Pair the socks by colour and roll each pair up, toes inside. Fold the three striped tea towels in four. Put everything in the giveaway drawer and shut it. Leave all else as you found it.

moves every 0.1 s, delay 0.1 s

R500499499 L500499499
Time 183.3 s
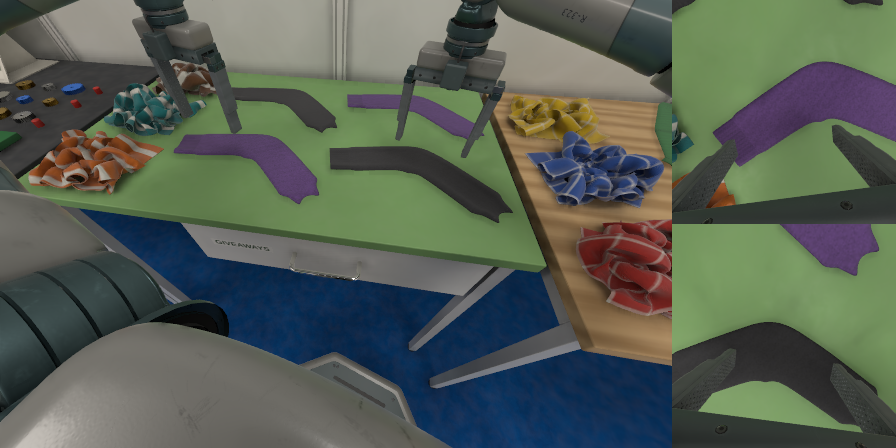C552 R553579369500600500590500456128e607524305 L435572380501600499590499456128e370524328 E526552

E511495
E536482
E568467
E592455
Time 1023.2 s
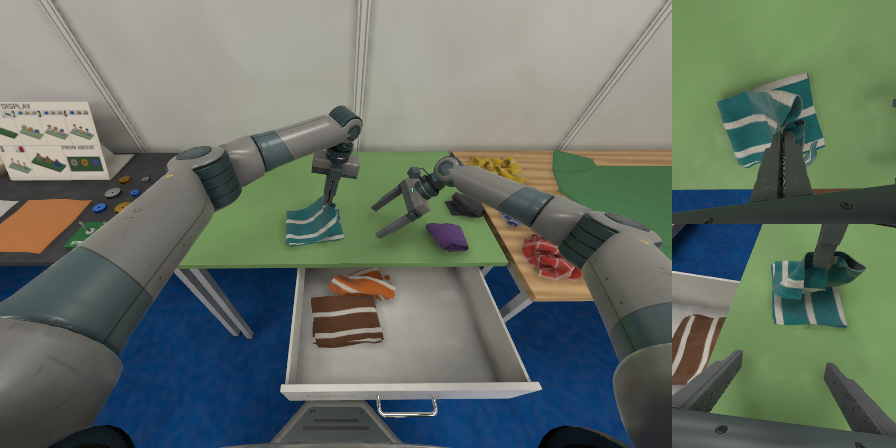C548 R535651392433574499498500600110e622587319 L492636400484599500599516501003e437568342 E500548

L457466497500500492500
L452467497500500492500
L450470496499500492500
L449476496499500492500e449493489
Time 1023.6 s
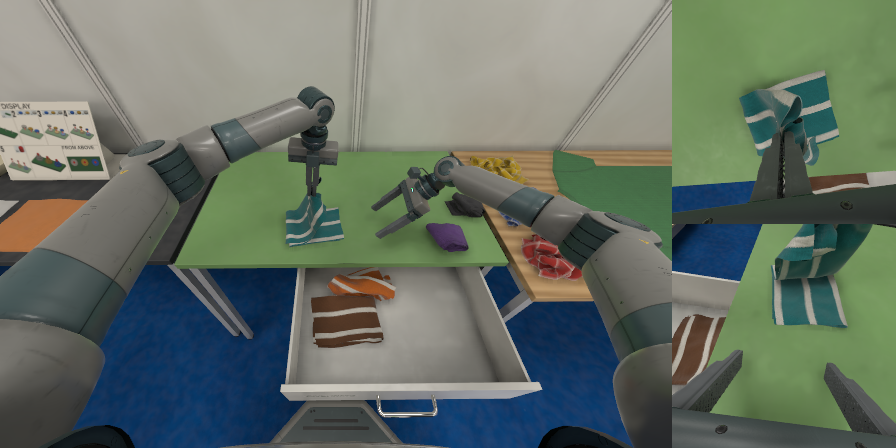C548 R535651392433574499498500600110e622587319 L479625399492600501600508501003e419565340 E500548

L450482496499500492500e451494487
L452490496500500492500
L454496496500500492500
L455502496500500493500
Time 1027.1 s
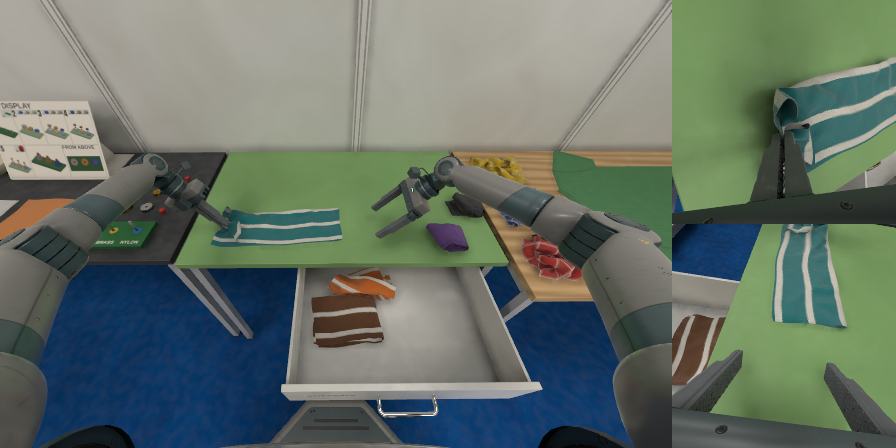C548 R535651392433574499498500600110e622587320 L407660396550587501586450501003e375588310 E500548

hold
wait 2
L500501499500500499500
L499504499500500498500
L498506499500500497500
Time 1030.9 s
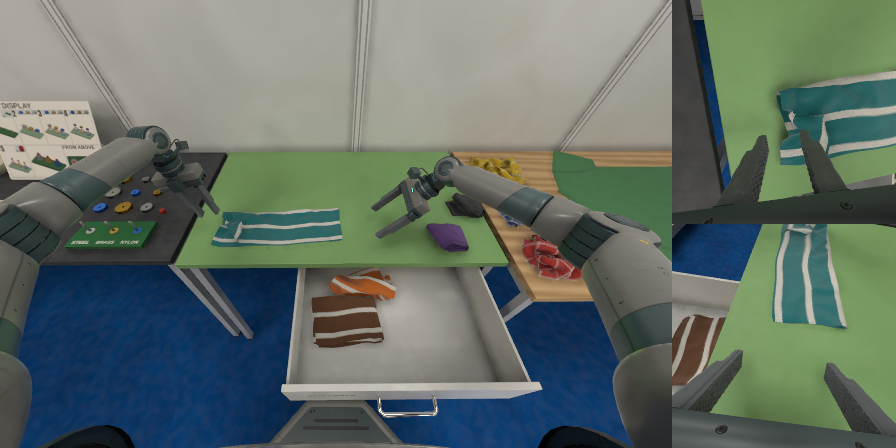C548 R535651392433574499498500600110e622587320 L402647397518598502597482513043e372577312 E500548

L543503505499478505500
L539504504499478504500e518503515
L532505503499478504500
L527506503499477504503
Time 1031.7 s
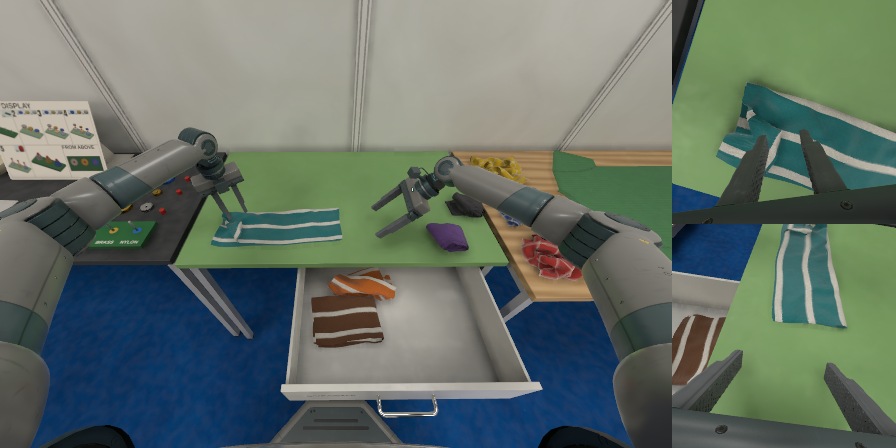C548 R535651392433574499498500600110e622587320 L419651400506600504583492555043e380579318 E500548

L498516496498496503500
L497519496498499503500
L496520496498500503500
L496518496498500503500
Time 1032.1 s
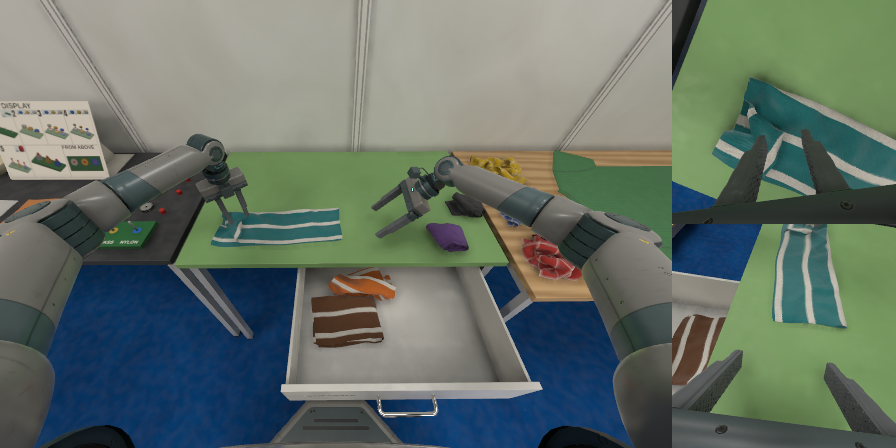C548 R535651392433574499498500600110e622587320 L418657399502600502580497559046e382582319 E500548

L497514497498500503500
L499512498
L500510499
L500509499
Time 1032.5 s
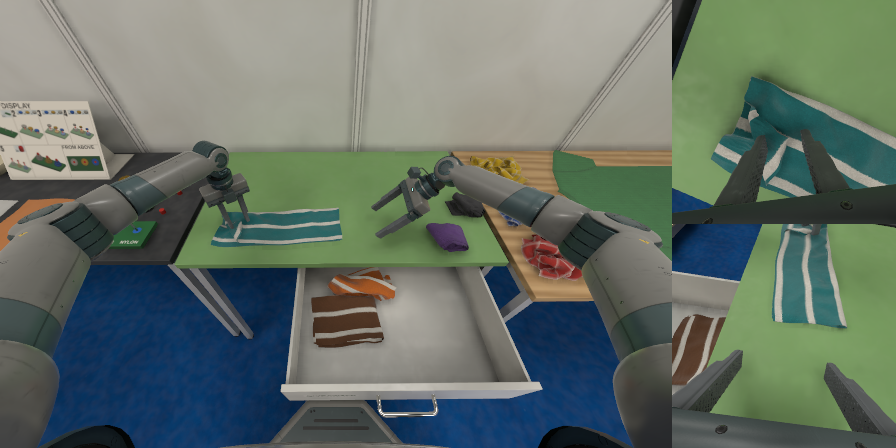C548 R535651392433574499498500600110e622587320 L418662398500600500580500560046e384584320 E500548

L500506499
L500504499501500500490
L499502498501500500490
L498500498500500500492
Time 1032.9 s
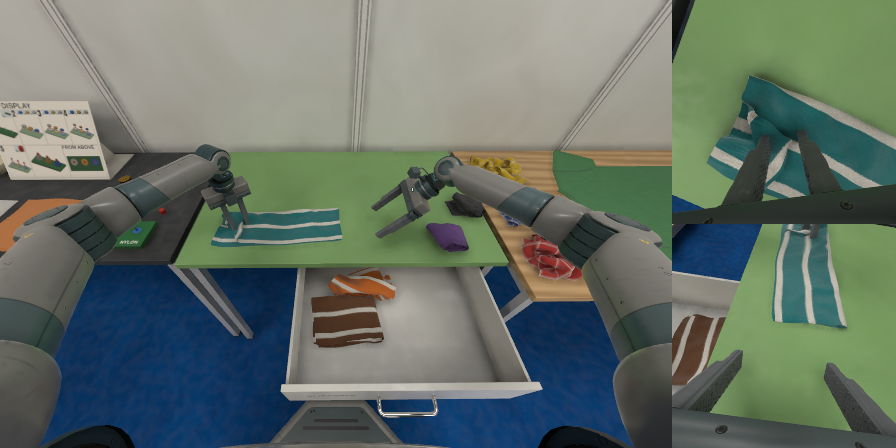C548 R535651392433574499498500600110e622587320 L418664398500600500580500560036e385585320 E500548

L497499497
L496499496500500500490
L495499495
L494499494500500500494
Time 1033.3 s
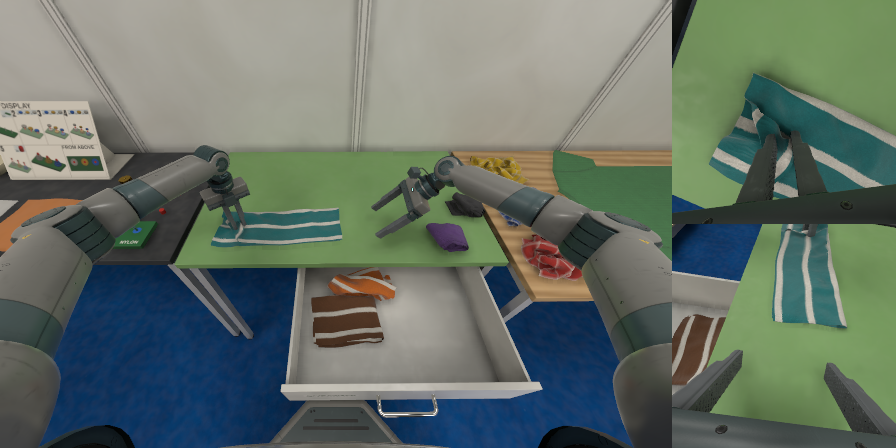C548 R535651392433574499498500600110e622587320 L417664397500600500580500560020e384585319 E500548

L495499495
L495499495500500500494
L496499496
L497499497500500500503
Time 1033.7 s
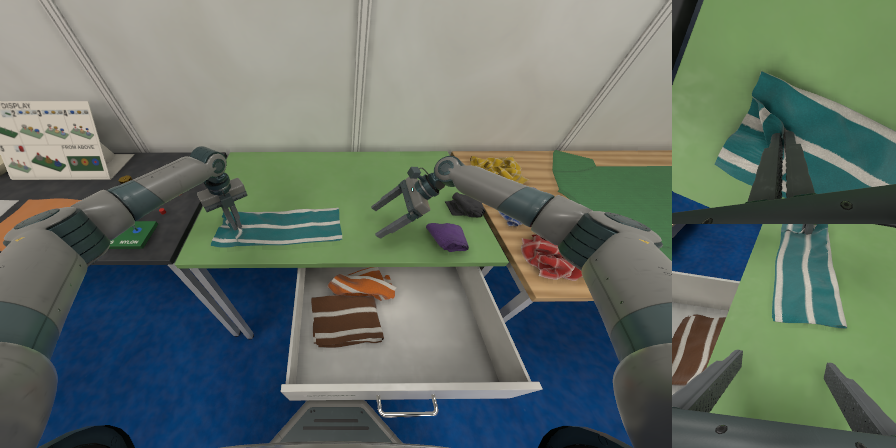C548 R535651392433574499498500600110e622587320 L415664396500600500580500560006e382585318 E500548

hold
L499499498
hold
L500498498500500500495
hold
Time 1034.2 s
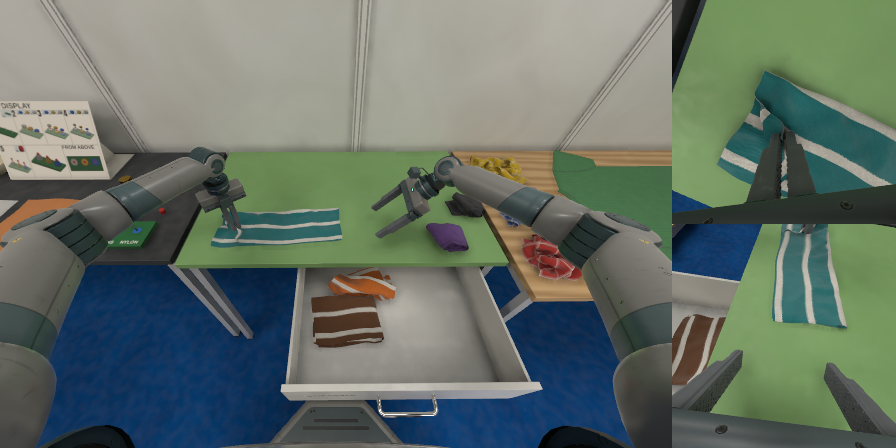C548 R535651392433574499498500600110e622587320 L414664396500600500580500559007e382585317 E500548

hold
L500499499
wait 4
L500498499
hold
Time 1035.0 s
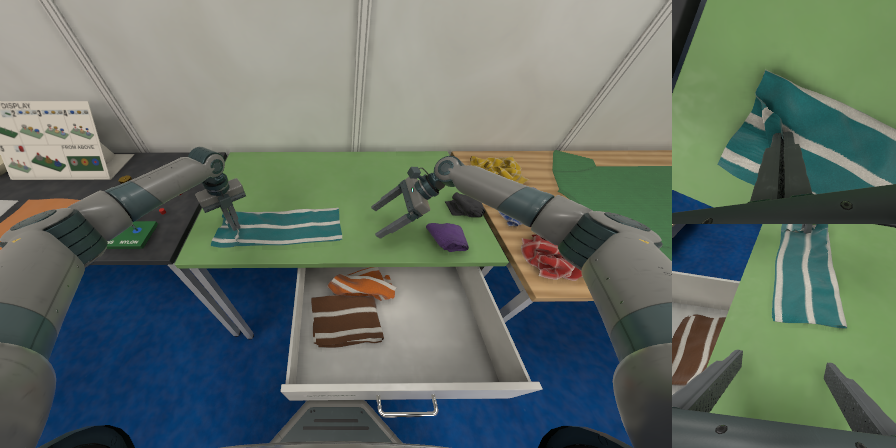C548 R535651392433574499498500600110e622587320 L414664396500600500580500559003e382585317 E500548

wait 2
L500495499501500499500
L500492499502500497500
L499490498503500496500
L498490497504500495500
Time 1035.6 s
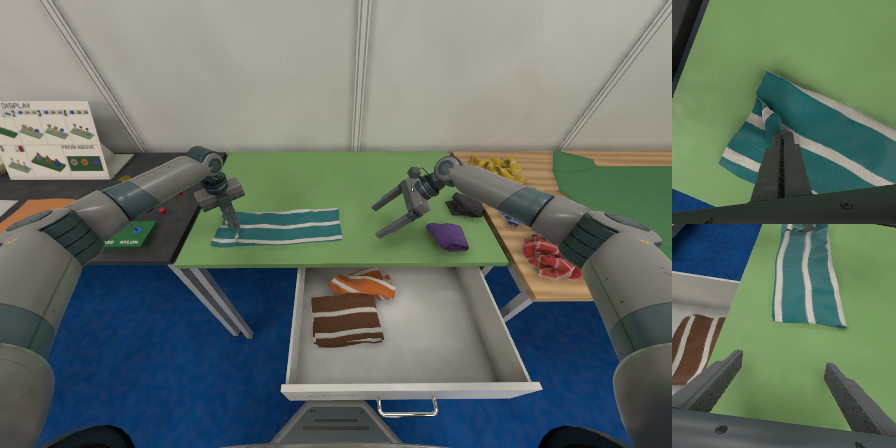C548 R535651392433574499498500600110e622587320 L414662396502600501580498560003e380584316 E500548

L496491496504500495500e488497492
L495492495504500495500e487497491
L494493495505500493500e483498486
L493493493506500491500
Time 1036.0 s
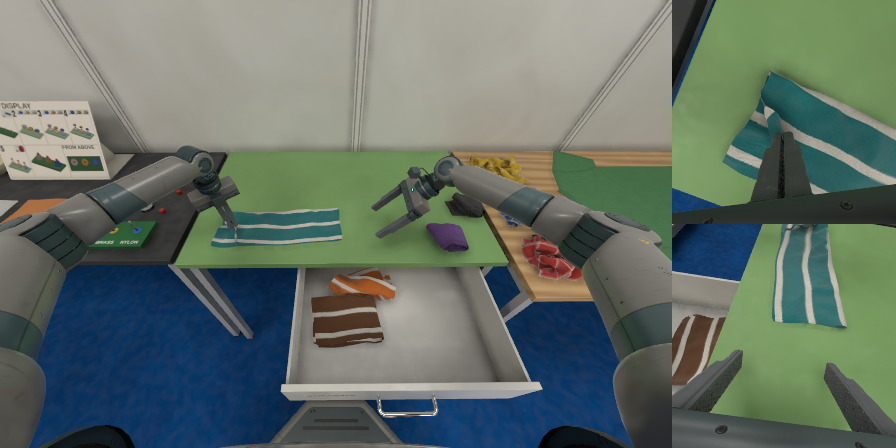C548 R535651392433574499498500600110e622587320 L413660395507600506580490559003e375583312 E500548

L491493492508500488500
L489493491509500487500
L487494490509500487500
L487495489509500487500
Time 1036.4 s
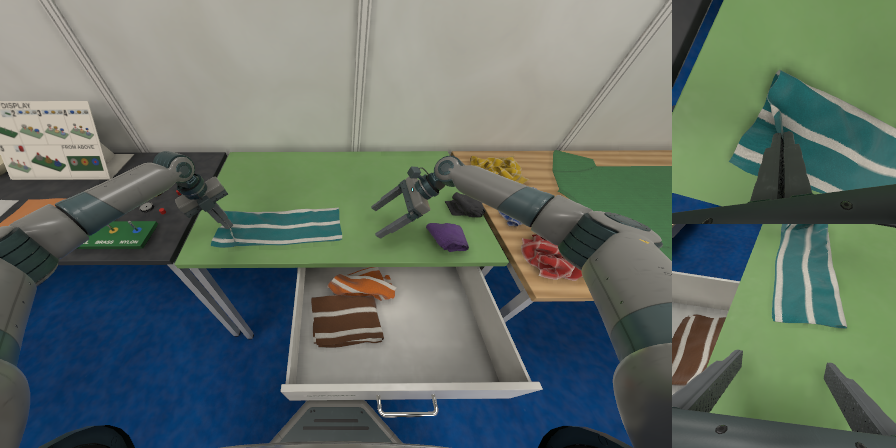C548 R535651392433574499498500600110e622587320 L410658392520597515578475558003e366584303 E500548

L488498489509500487500
L488500490510500487500
L489504490510500487500
L489506490510500487500
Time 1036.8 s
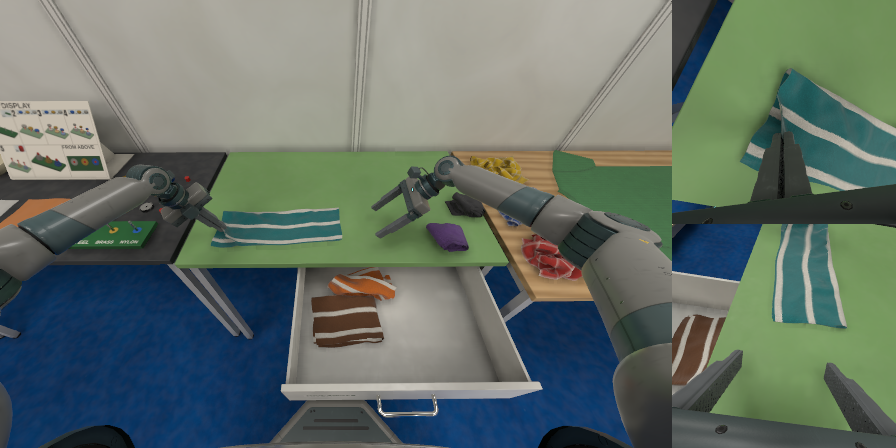C548 R535651392433574499498500600110e622587320 L406658389533591525573459554003e358585292 E500548

L490506491509501487500
L491506492509500487500
L492505494507500490500
L494504495506500493500
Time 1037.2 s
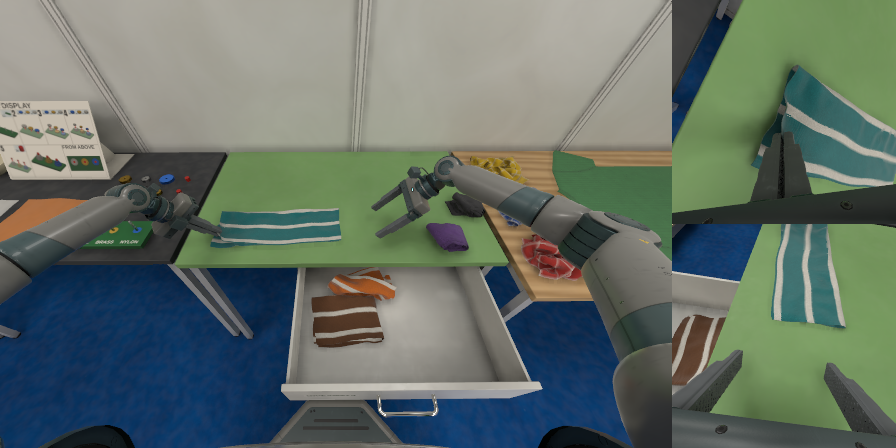C548 R535651392433574499498500600110e622587320 L403661387544584532567445550003e355587285 E500548

L496503496504500495500
L497502496503500496500
L498501497
hold
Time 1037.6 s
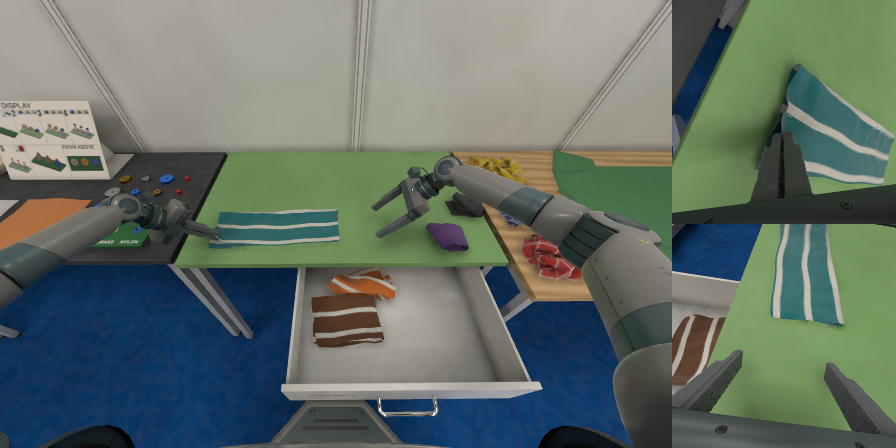C548 R535651392433574499498500600110e622587320 L401662386549579536563439547003e353589280 E500548

L500499499
L501499499501500500500
hold
hold
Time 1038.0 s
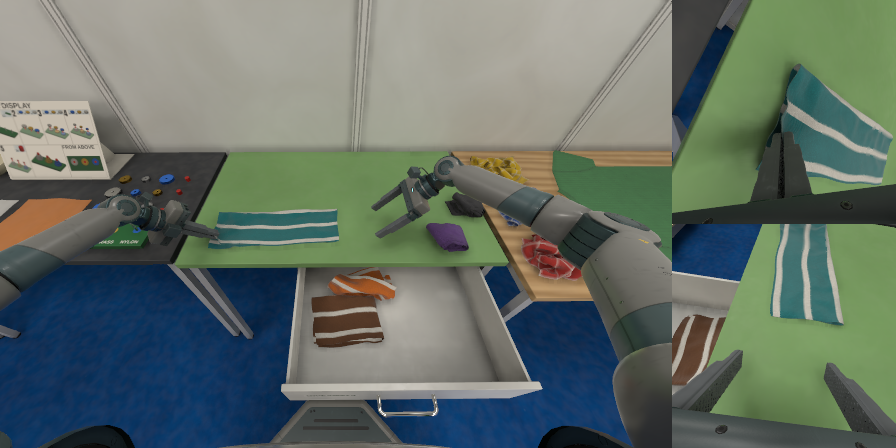C548 R535651392433574499498500600110e622587320 L401662386550579537563438547003e353589279 E500548

hold
L503498501500500500510
L505497502500500500517
L505497502
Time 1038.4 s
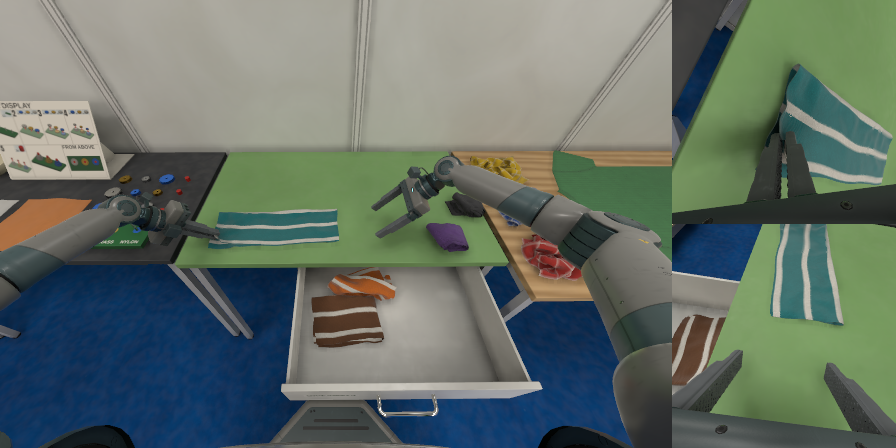C548 R535651392433574499498500600110e622587320 L402662387550579537563438547020e353589280 E500548

L504497501500500500510
L503496501
L501498499499500501500
L499498498
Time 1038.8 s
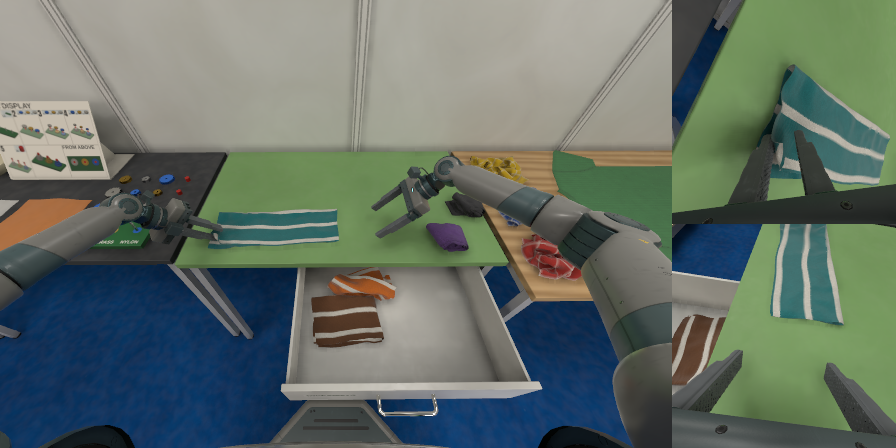C548 R535651392433574499498500600110e622587320 L402661387550579537563438547029e353589280 E500548

L496497496499500502500
L491497492498500502500
L488496490498500503503
L486497488
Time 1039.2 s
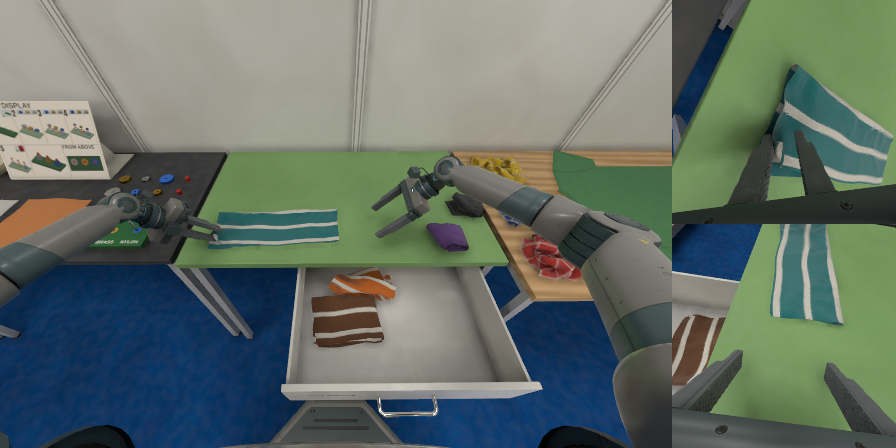C548 R535651392433574499498500600110e622587320 L400661385548580535565441548033e352588279 E500548

L486496488498500503500
L487496489
L490495491498500503505
L493495494496500506500
